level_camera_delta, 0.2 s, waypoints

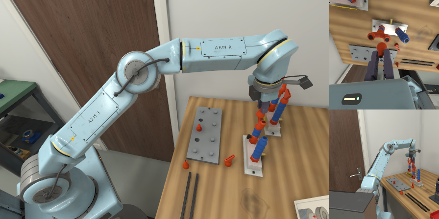R 268 399 385, 17 99 -1, 6 -2 -100, 12. Camera 633, -8 69 72, 99 12 0

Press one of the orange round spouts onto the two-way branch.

R502500496500500500488
